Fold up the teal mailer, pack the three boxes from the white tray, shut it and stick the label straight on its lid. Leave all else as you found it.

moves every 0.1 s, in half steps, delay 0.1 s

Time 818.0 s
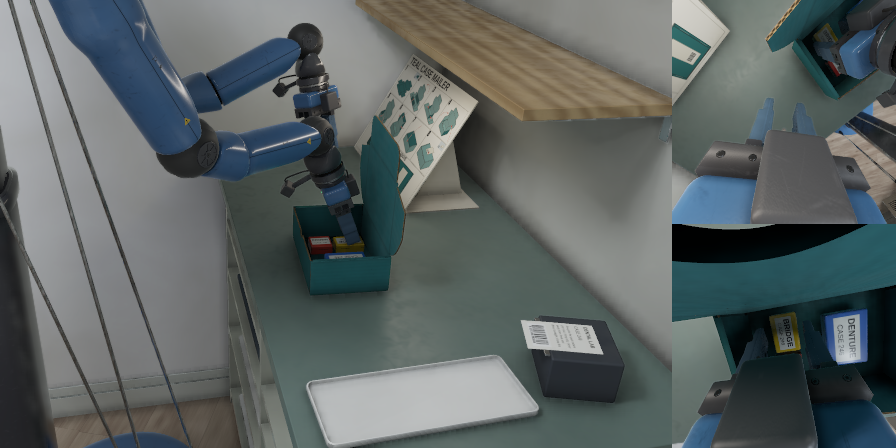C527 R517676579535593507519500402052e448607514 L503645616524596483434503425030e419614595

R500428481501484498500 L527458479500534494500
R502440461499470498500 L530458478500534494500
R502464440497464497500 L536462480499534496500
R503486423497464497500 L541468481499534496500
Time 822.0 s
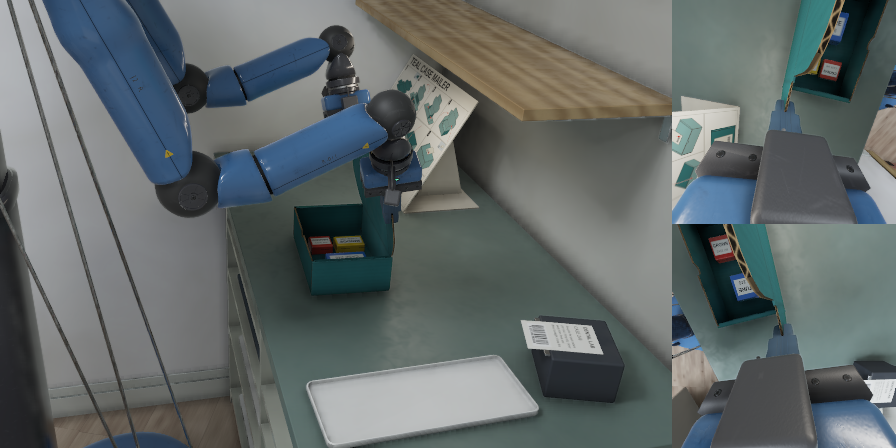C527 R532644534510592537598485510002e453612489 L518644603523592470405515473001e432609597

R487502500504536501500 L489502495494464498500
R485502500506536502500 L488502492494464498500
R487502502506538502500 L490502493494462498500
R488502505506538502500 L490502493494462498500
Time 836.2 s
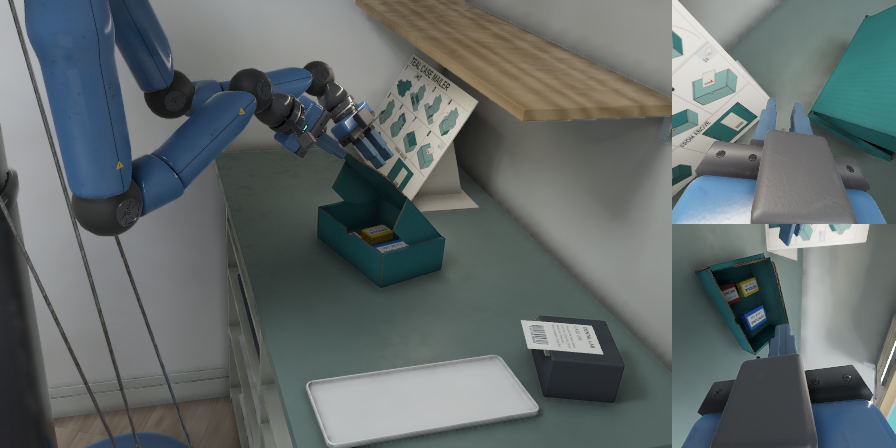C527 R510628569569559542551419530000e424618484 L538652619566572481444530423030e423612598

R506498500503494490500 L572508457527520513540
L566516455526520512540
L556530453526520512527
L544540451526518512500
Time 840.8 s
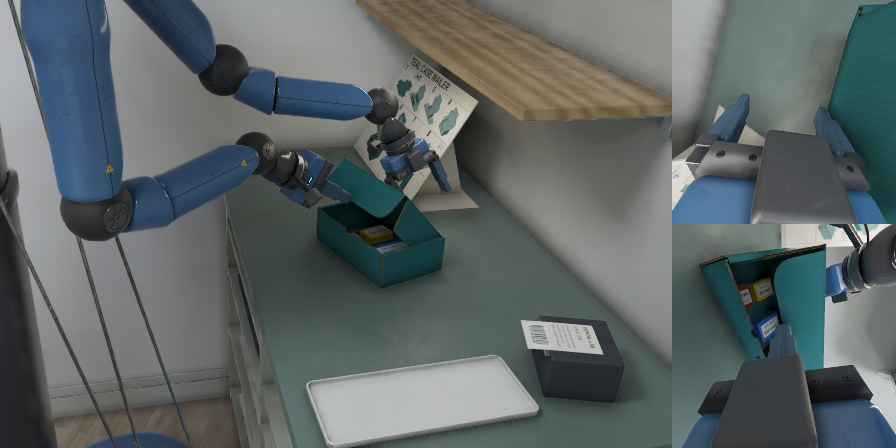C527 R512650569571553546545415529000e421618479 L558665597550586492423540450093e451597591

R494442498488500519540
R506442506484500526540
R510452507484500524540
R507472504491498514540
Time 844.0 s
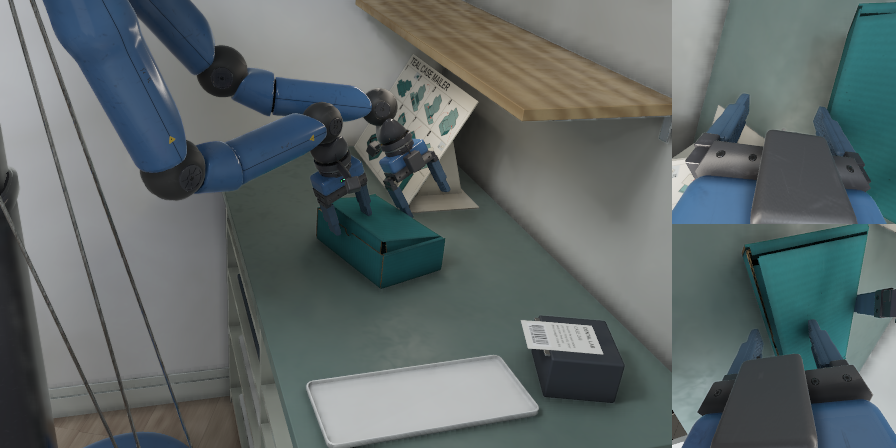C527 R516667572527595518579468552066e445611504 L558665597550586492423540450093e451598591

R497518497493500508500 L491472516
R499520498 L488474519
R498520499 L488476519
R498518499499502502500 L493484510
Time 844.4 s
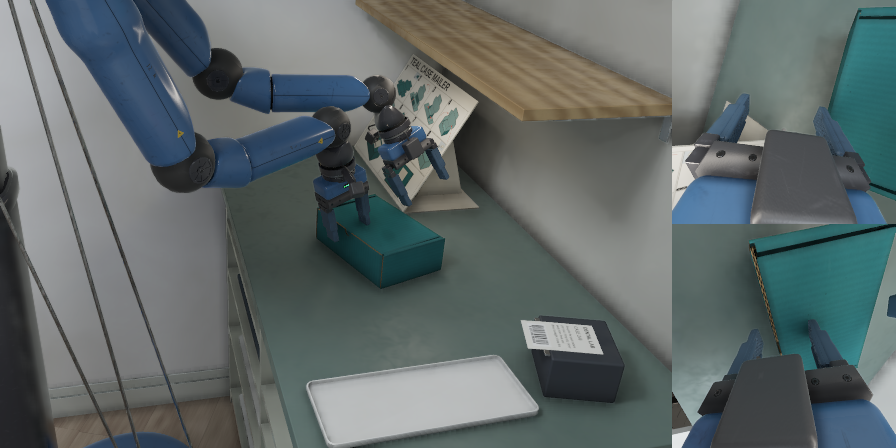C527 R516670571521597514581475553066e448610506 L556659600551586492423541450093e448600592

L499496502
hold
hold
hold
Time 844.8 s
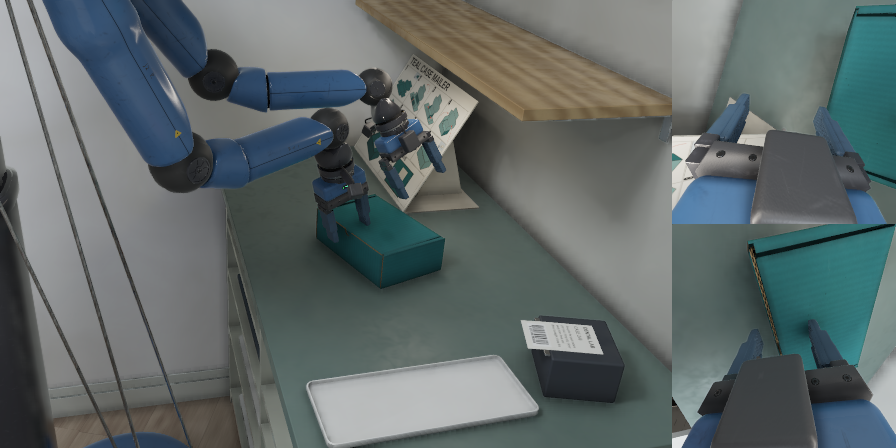C527 R516671571522596515581473552066e447610506 L555656601551586492423541450093e447600593

hold
L503502503
L505504504
hold
hold
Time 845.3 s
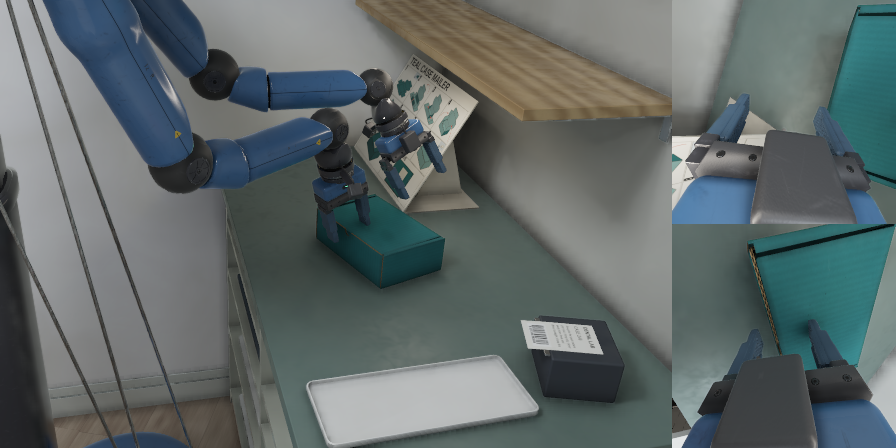C527 R516671571522596515581473552066e447610506 L555656602551586492423541450093e447600593

hold
R499500498
R499484496497500503473
R511460485500506494500
R522446469503512484500
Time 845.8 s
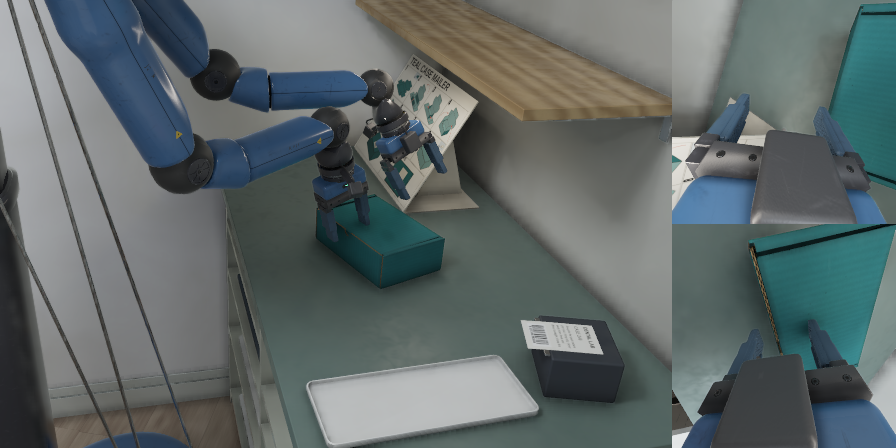C527 R516669571521597514581475553066e447610506 L556657602551586492423541450093e447600593

R535458440506516479500
R549476417507516477500
R558488407505516476500
R562494408505516476500
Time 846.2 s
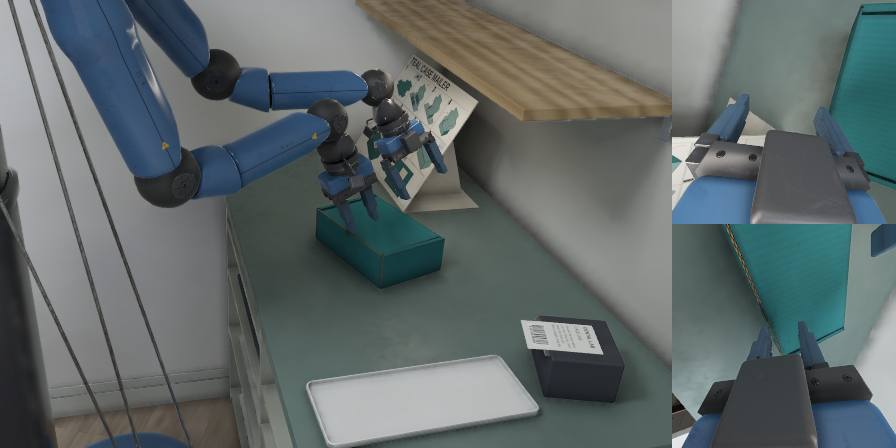C527 R523661559536592514582461543039e442614498 L556657602551586492423541450093e447600593

R561496410505516476500
R559496409505516476500
R557496409505516476500
R557494409505516476500
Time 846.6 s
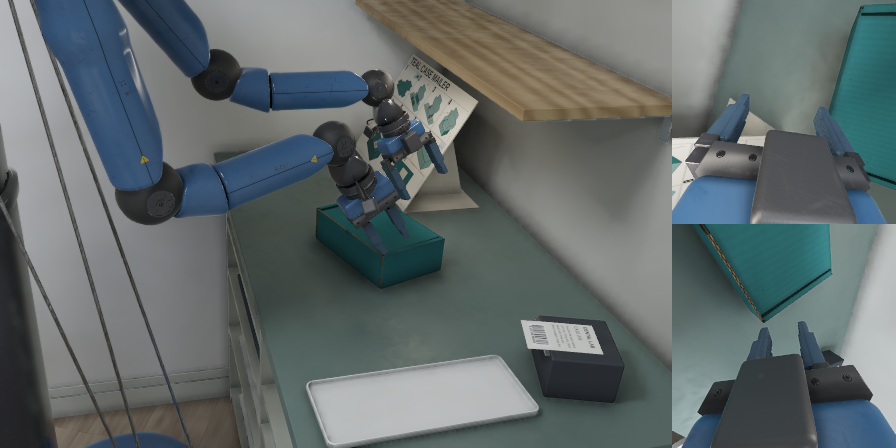C527 R537660538553584513578446531039e437616489 L556657602551586492423541450093e447600593

R557494409505516476500
R557496409505516476500
R559496409505516476500
R559496409505516476500
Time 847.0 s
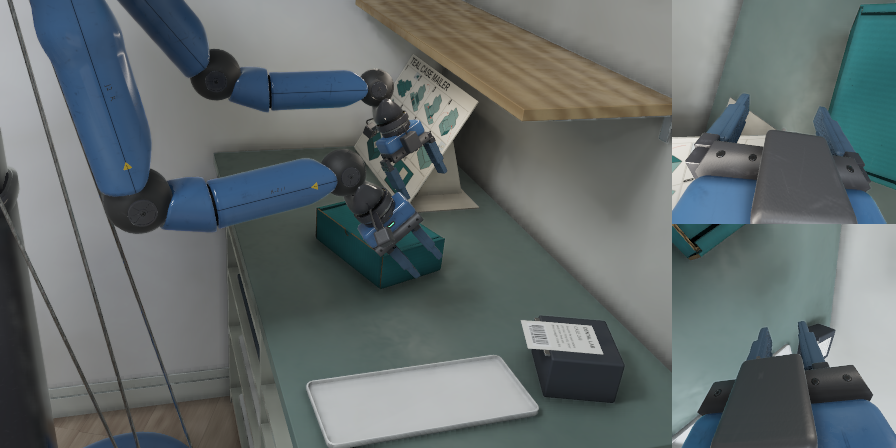C527 R550659518568573509570432519039e435617485 L556657602551586492423541450093e447600593

R557496409505516476500
R557496409505516476500
R563498413505516476500
R566502422505516476500
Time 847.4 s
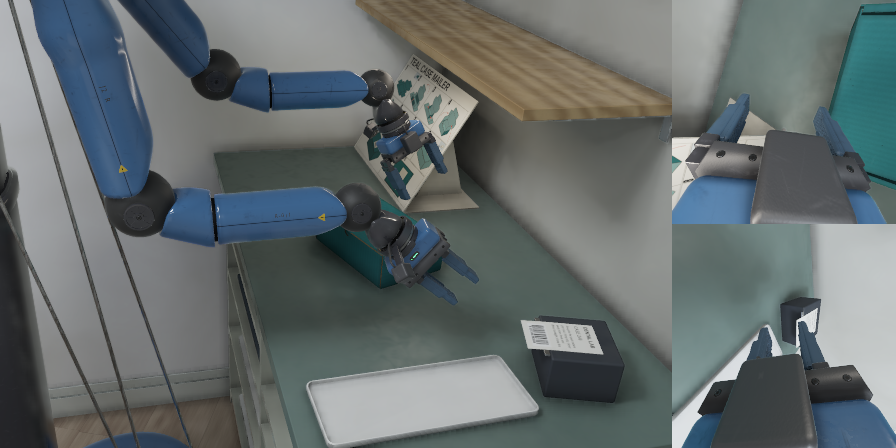C527 R563658497581559503559420508039e437617482 L556657602551586492423541450093e447600593

R564510442505518476500
R559514466505516478500
R535510488504508487500
hold
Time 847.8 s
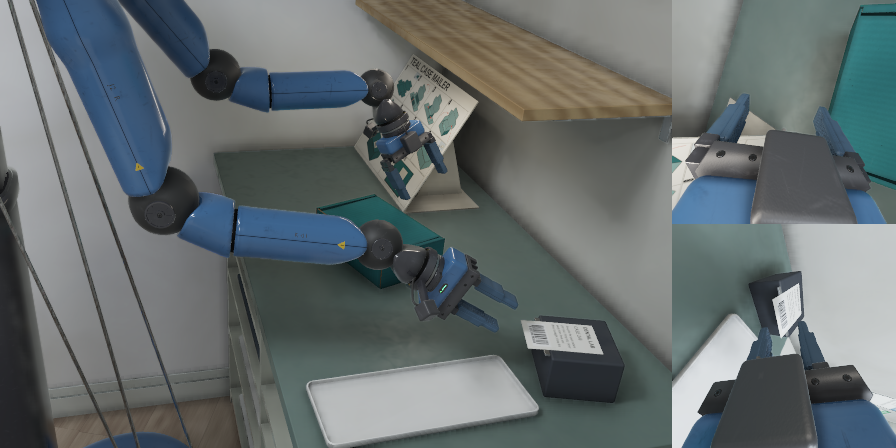C527 R577660484589544494544410498039e447614481 L556657602551586492423541450093e447600593

hold
hold
hold
hold
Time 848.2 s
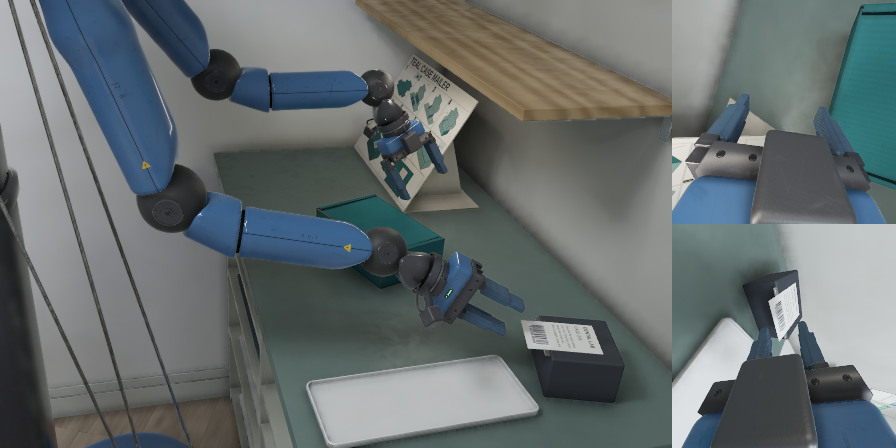C527 R578660484590543494543410497039e448614481 L556657602551586492423541450093e447600593

R516508501
R529514501
R534516498500502500500
R532516497500502500460
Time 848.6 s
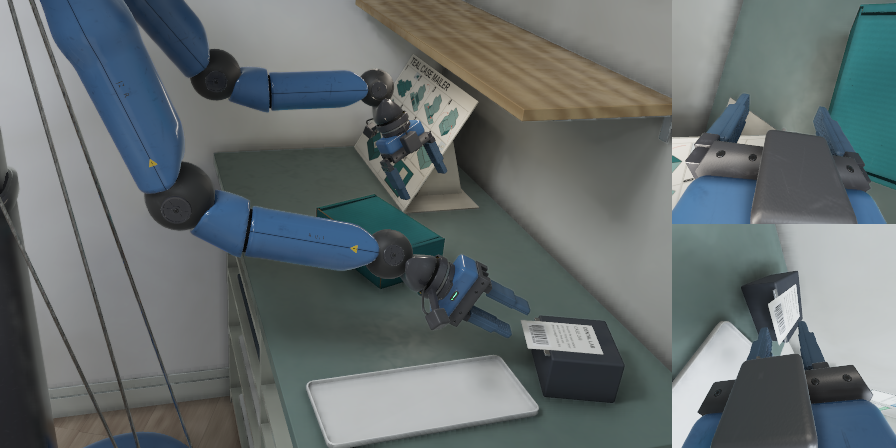C527 R581662484590543494543410497039e452612482 L556657602551586492423541450093e447600593

R528512498
R520508498
R509504499
hold
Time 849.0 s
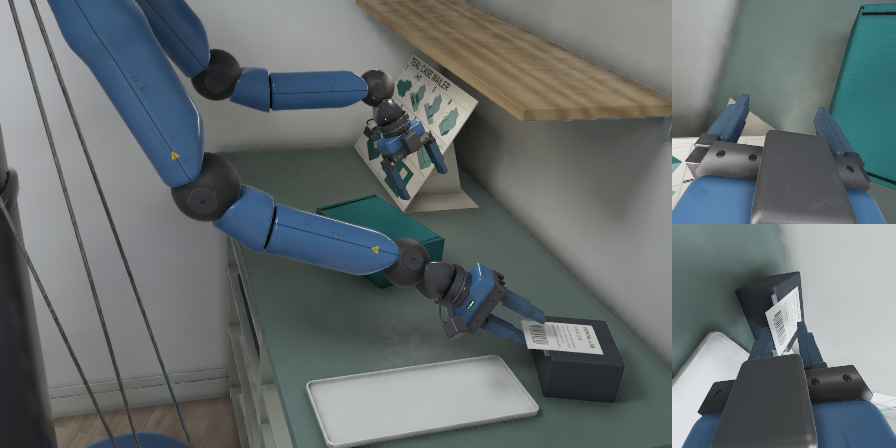C527 R588665483590543493542410497030e461609482 L556657602551586492423541450093e447600593

hold
L500498500
hold
hold
hold
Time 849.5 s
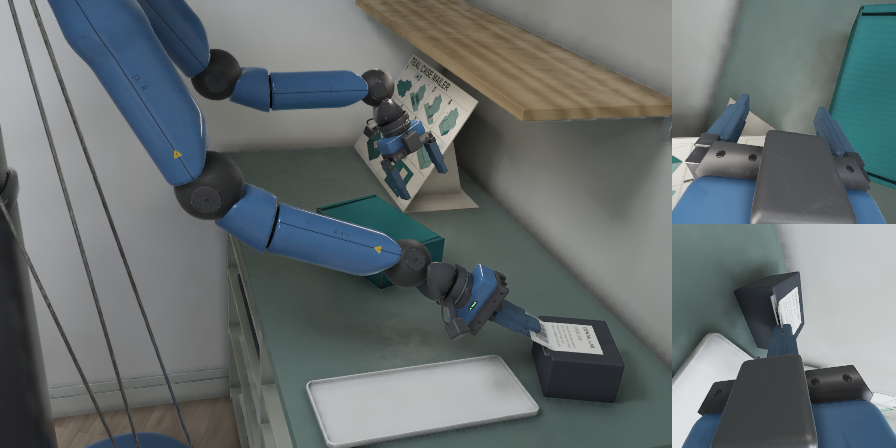C527 R588665483590542493542409497000e461609482 L556657602551586492423541450093e447600593

R500486500 L495496503
R502472501 L493492504
R504460501 L486488504
R502458501 L483490501500498500460
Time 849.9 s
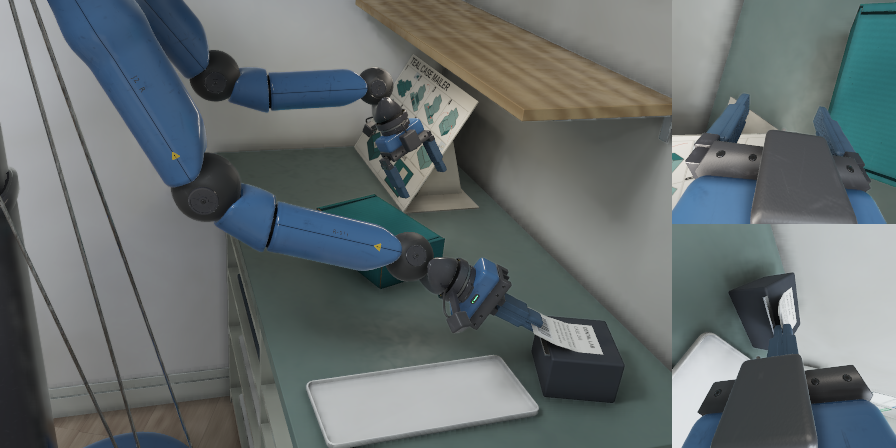C527 R588661483590543493543410497000e460609482 L555656602551586492423541450093e447600593

R502458499 L482492499494488505460
R504458501 L480494496489476507460
R497452510501496498500 L478494495489468509500
R485448522501492496500 L477496493486466510460
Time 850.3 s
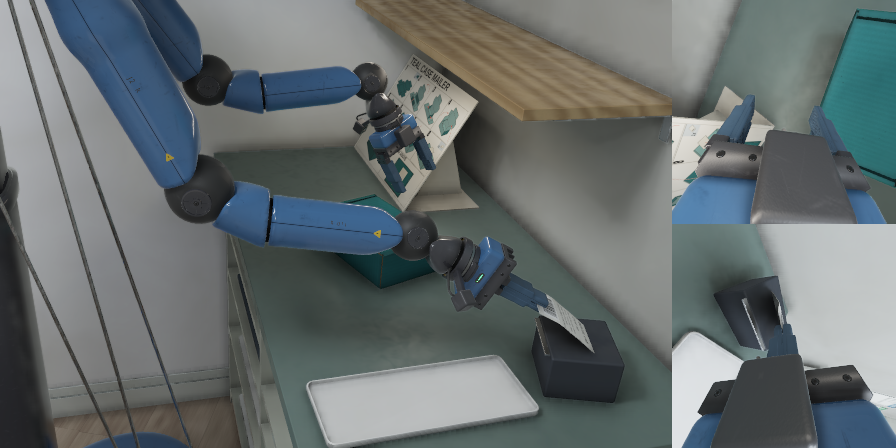C527 R589651484590543493543410497000e458610482 L550654602548587494429535439072e444603592

R464462548501486496500 L476498490486466510460
R449480570501482496500 L471498491486468510460
R441492582500480494500 L471498491486468510460
R441498584500478494500 L474498490486466510469
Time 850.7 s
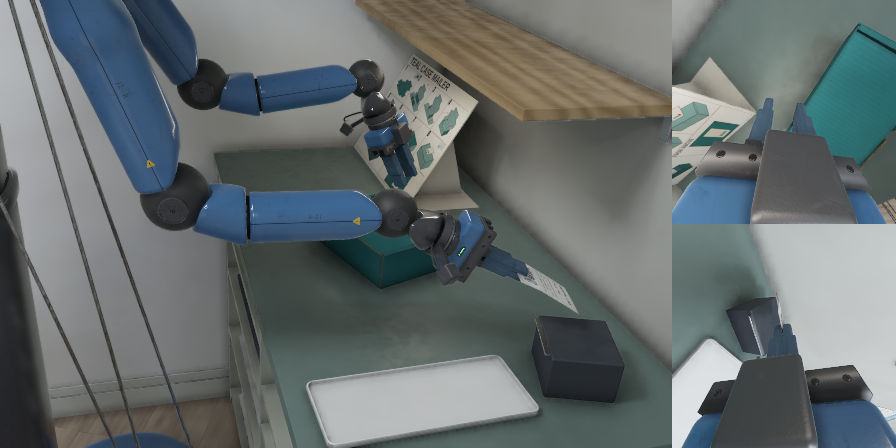C527 R580645496591540504540408501000e449614483 L545654600543590496445523419023e441604591

R441500582502478494500 L476500490486466510500
R442500580502478494500 L476500489488468511500
R441500582502478494500 L474500488488468511500
R441500582502480494500 L474498490486466510500
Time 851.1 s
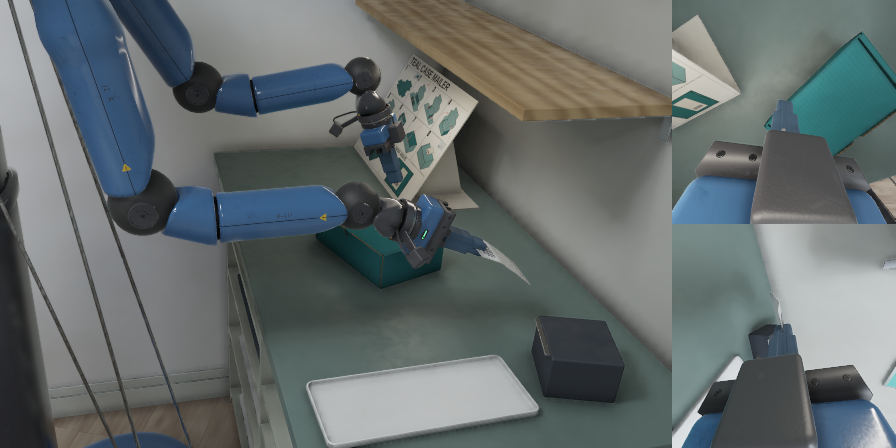C527 R567645514591536519536407507000e437617483 L539654598536593497467510406000e439606589

R441500582501480496500 L474498490486466510500
R441498584501478496500 L474500490486468510500
R441498584502478494500 L476500490486468510500
R441500582502478494500 L478500491486466510500
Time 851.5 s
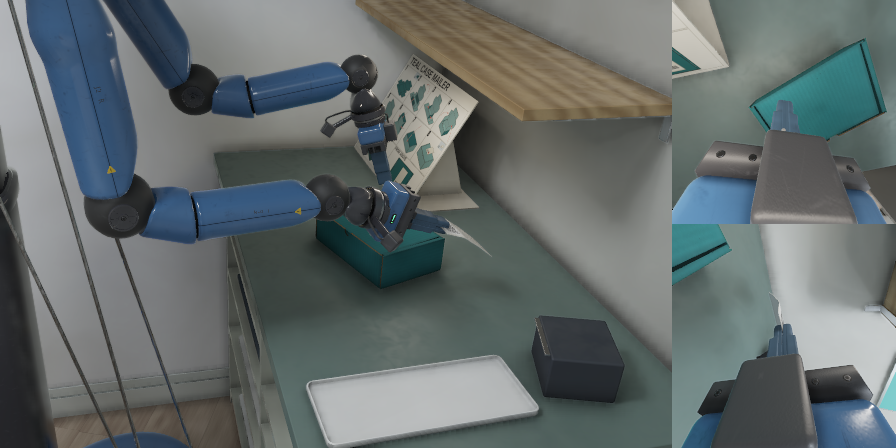C527 R554644533588533534531406511000e429618483 L534654595529596496492498400000e438607589

R441498582504478495500 L478500491486466510500
R441500582503478497500 L480498492486468510500
R441500584501480496500 L481498492486468510500
R441500582501484496500 L483500493486468510500
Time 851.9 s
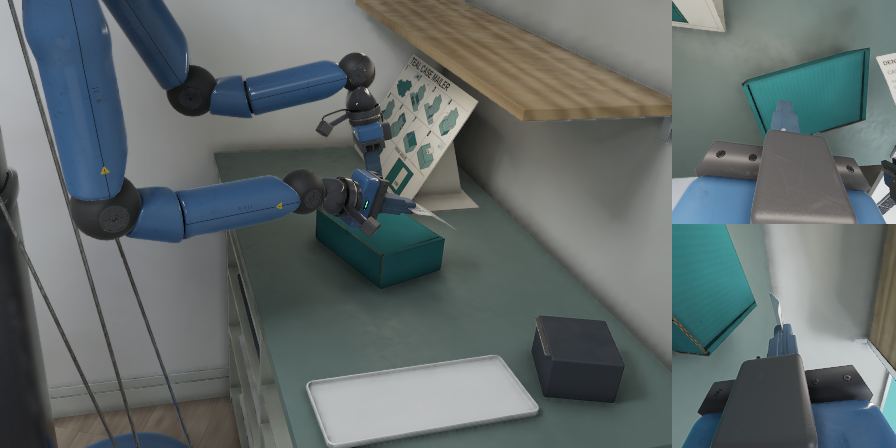C527 R541644551583529548525404514000e424618481 L529653593523597493518488402000e437607589

R445504575501490498500 L483500495488466511500
R453508565 L485498495488466511500
R465516546500498500500 L487500494486468510500
R478522525 L489500495487470509500
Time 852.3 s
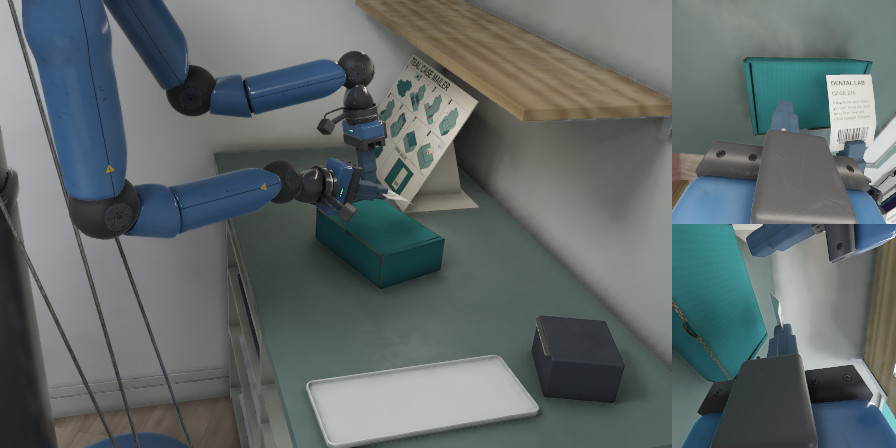C527 R529646566580528553523404515000e424618482 L525653592518598488544482412000e436607589

R491516510 L492500498492482506500
hold
L501498498500500500500
hold
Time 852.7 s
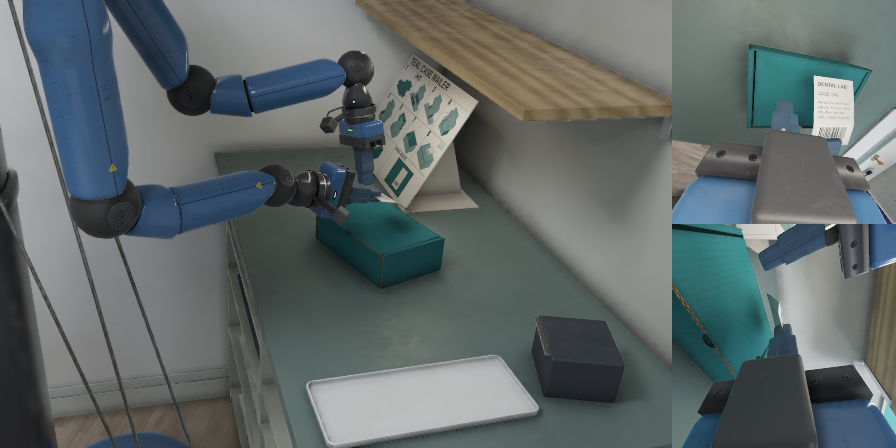C527 R528648568580528553523404515000e424618482 L524653592516598485554479418000e436607590

R498504499 L502500499502500501500
R498524499500502500500 L516506488505500504500
R496546501500504500500 L533510475510500509500
R492554498 L549516465511500512500
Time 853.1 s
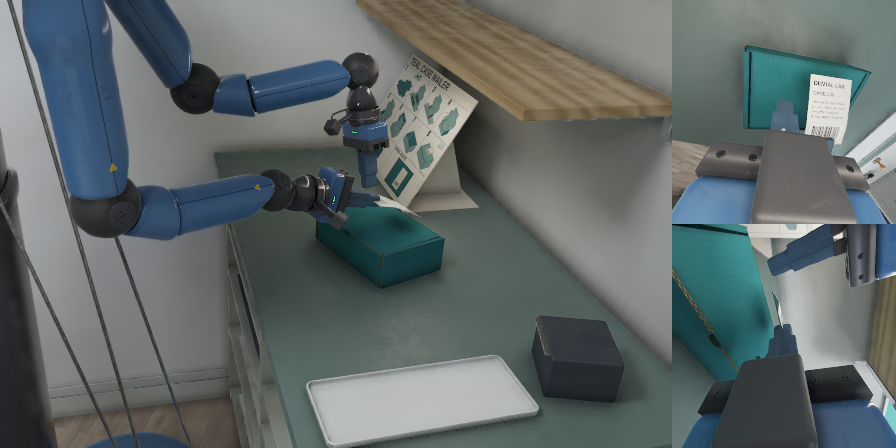C527 R527652568581528552523404515000e424618483 L527654590514598488554482418000e438606589

R488556492 L557520457512502510500
R488548490 L557522457512502510500
R489534495 L550526461512500510500
R492516498 L531534474508500507500
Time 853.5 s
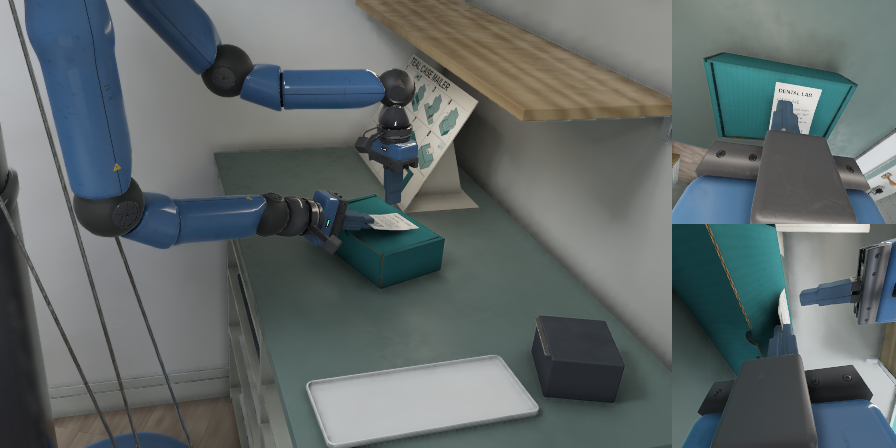C527 R525663567581528552523404515000e425618483 L539659581505600497555495416000e454595584

L514540490507500504500
L502538499
R500500500500500500512 L500528500501500498500
R500496500 L498518501499500496500
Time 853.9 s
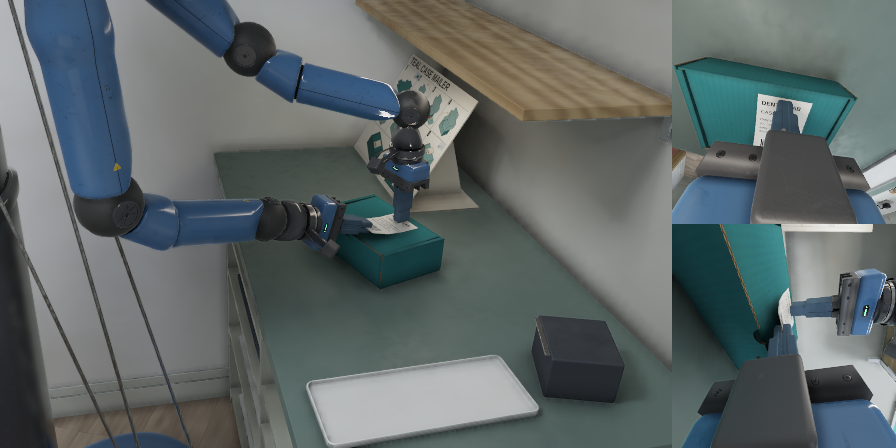C527 R524665567581528552523404515000e425618484 L542667578502600501555500416000e465584581

R500492500 L497514501
R496496499 L497514501500500500500
R490498493
R475494478
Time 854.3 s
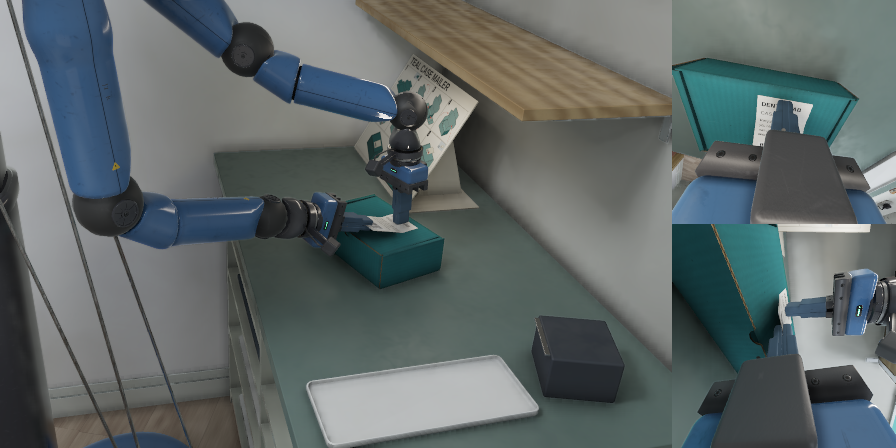C527 R525663567581528552523404515000e425618484 L542667578503600501555499416000e464584581

R460488459
R471482439
R487482427 L498512501
R501488442 L498510499
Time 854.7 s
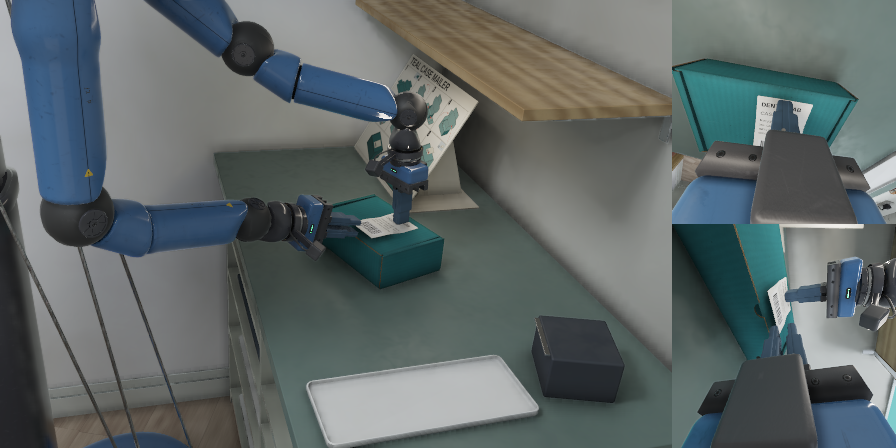C527 R518661556581528552523404515012e417618476 L542667578504600501555499416000e465584581

R510492461 L496504499499500502500
R513494473 L496500499
R510496474 L496498499499500502500
R506494473 L496494499
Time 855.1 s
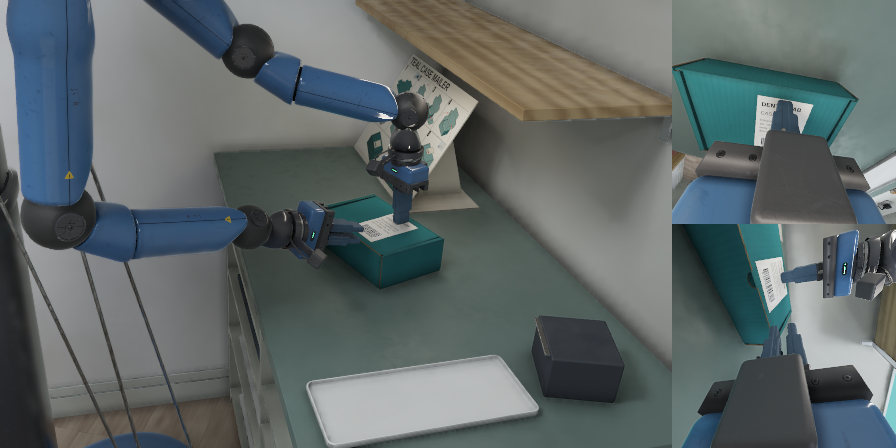C527 R519659548581528552523404515012e411617472 L542667578503600501555499416000e464585581

R506494475 L496490499499500502500
R505494476499500502540e491498501 L494492498e498504499
R507496477499500502540 L491496495
R505494476499498502540 L484502491
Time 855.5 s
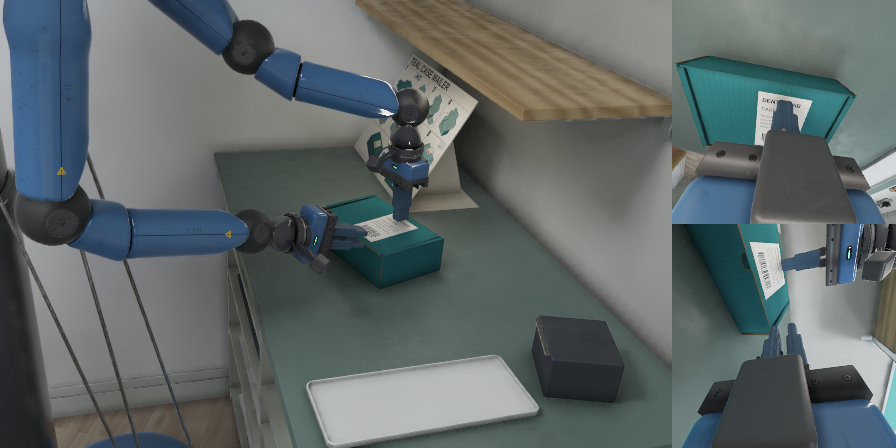C527 R520659542582528551524404515012e409616472 L541666578502600501555500416000e464583581

R507490477500498500540e491498503 L485494489e476524495
R508496475500498500540 L475500486
R509498471501500498536 L478498485
R504500472 L473504485
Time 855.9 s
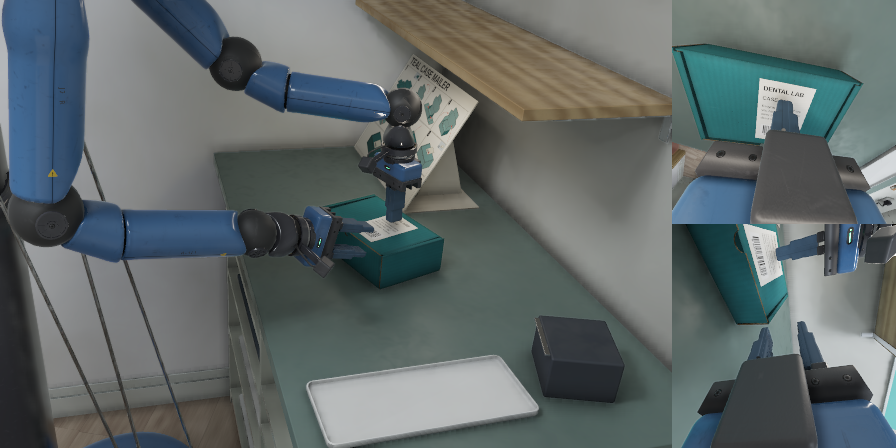C527 R522657537581528551524404515045e407616472 L537666575502600501555500416000e458591580

R508494467 L485504489
R511494457 L489514495
R511494464 L496520499
L498522499
